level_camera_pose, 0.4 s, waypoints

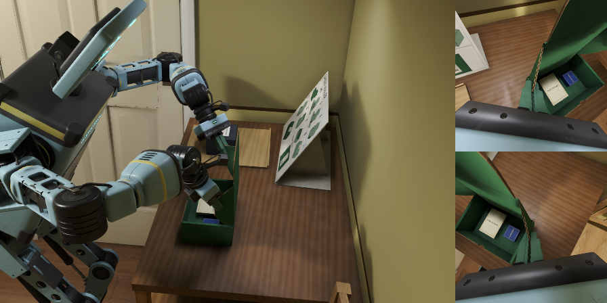R -14 870 1113, 40 88 26, 56 -2 -83, 2. L 13 879 1392, 48 74 -46, -70 1 -71, 2. Base. Camera 1041, 1 53 85, 100 -2 0
R497717528540588526556498417002 L503720598548574454430501429002 B500500500

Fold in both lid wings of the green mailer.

R493721535555584502508497400000 L498722592571568482473502404000
